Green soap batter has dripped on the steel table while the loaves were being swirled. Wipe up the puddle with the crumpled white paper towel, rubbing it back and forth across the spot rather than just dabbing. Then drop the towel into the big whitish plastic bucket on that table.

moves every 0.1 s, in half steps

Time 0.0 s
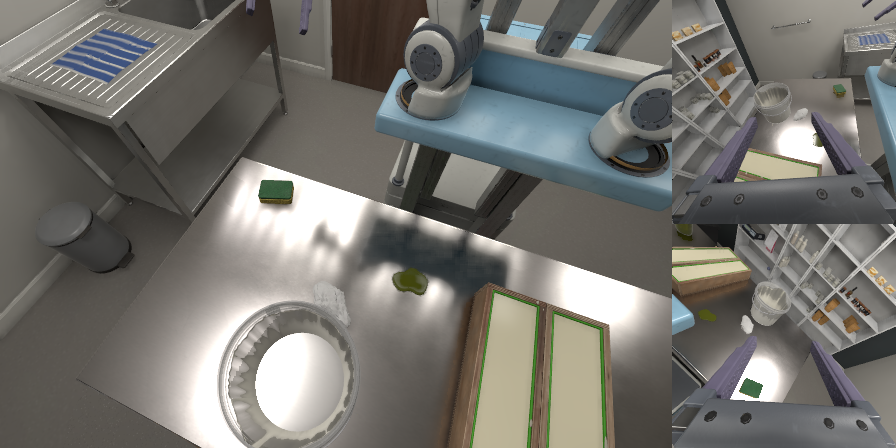C560 R474570387491551414411458484080e527500400 L595569285410544500505512599080e634497341

hold
R504510491502500499500
R506528475502498496500
R512554455504496495500
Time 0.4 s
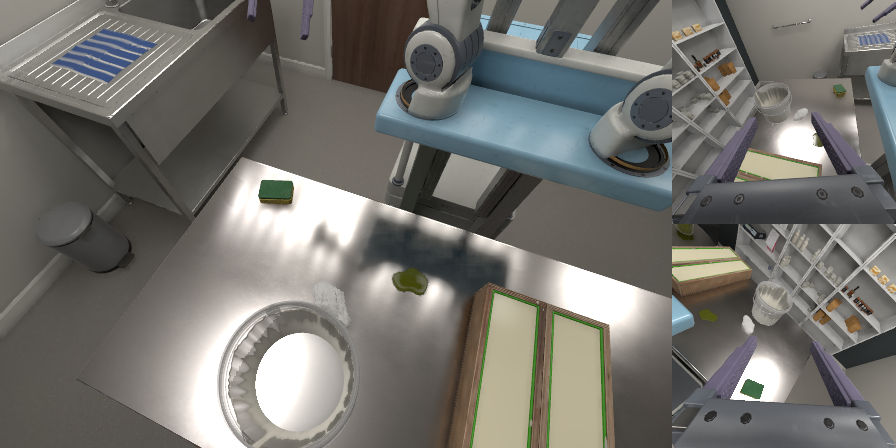C560 R474573385492552415410459484080e527500399 L595569285410544500505512599080e634497341

R514578437506492491500
R517594423508492490500
R520602416510492489500
R523604412510492489500
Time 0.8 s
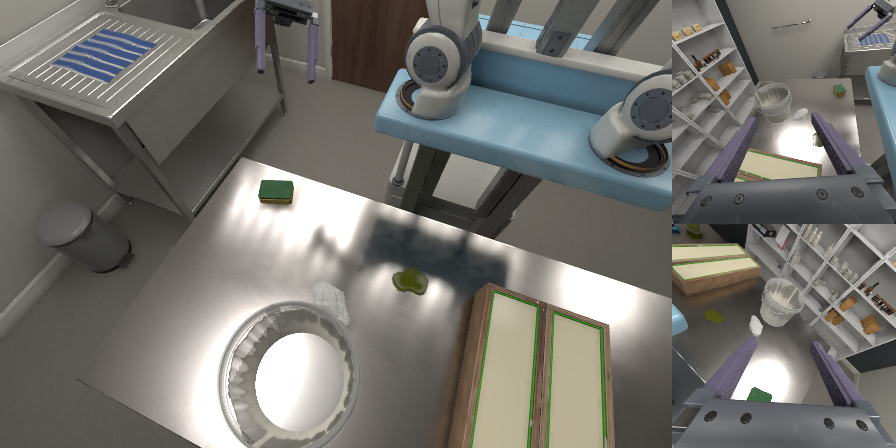C560 R477588372499555417409465478080e523501398 L595569285410544500505512599080e634497341

R523604412510490489500
R523604412510490489500
R523606412510492489500
R524606414511492488500
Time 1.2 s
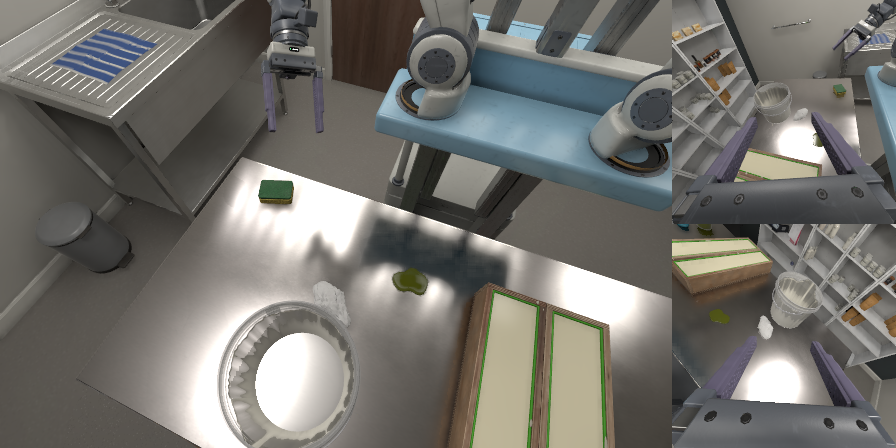C560 R481606357507559420408472471080e513504396 L595569285410544500505512599080e634497341

R524604414511492488500
R523604412510492489500
R523604412510492489500
R521606413510492489500
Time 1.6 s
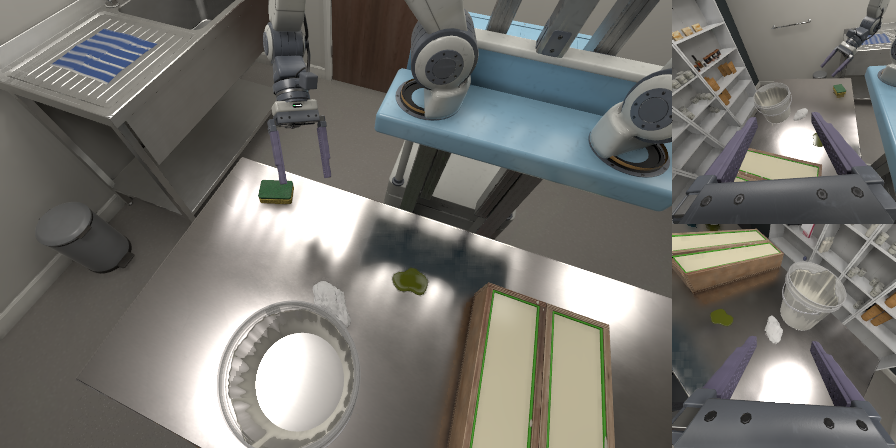C560 R484622343515563423408479466080e498512389 L595569285410544500505512599080e634497341

R522606415511490491500
R521604413511490491500
R521604413510492489500
R523604412510492489500
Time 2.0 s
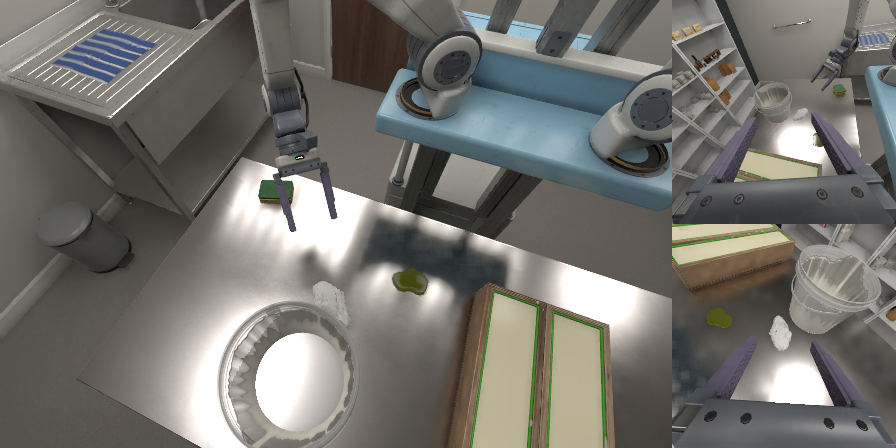C560 R487640329523566428409488459080e484525376 L595569285410544500505512599080e634497341

R521604413510492489500
R522602415508492490500
R521600418508492490500
R518588427509494492500
